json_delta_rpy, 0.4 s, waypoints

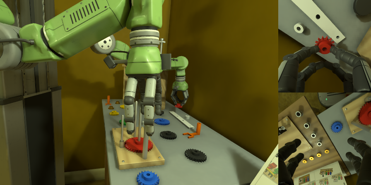R 345 -180 213, 9 -1 -100, 10 99 0, 100, tips 18 -58 146, 18 58 146, -18 58 146, -18 -58 146. L 506 527 82, 10 20 -97, -89 45 0, 21, tips 18 18 146, 18 -19 146, -18 -6 142, -18 6 142. Base. Camera 369 -517 335, -12 97 -20, 99 14 5

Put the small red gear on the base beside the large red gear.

{"right": {"position": {"x": 0.1, "y": -0.6, "z": -0.1}, "rotation": {"roll": 0.1, "pitch": -0.1, "yaw": 0.0}, "thumb": {"thumb_x": 0.0, "thumb_y": 0.3, "thumb_z": -0.3}, "index": {"index_x": 0.0, "index_y": 0.0, "index_z": 0.5}, "middle": {"middle_x": 0.0, "middle_y": 0.0, "middle_z": 0.5}, "ring": {"ring_x": 0.0, "ring_y": 0.1, "ring_z": 0.5}}, "left": {"position": {"x": 10.1, "y": -148.5, "z": 50.7}, "rotation": {"roll": -5.9, "pitch": 3.1, "yaw": -12.9}, "grip": 0.04, "thumb": {"thumb_x": 0.1, "thumb_y": -13.7, "thumb_z": -5.1}, "index": {"index_x": 0.0, "index_y": 19.8, "index_z": -7.6}, "middle": {"middle_x": 0.0, "middle_y": 7.3, "middle_z": -3.2}, "ring": {"ring_x": 0.0, "ring_y": -6.4, "ring_z": -3.4}}}
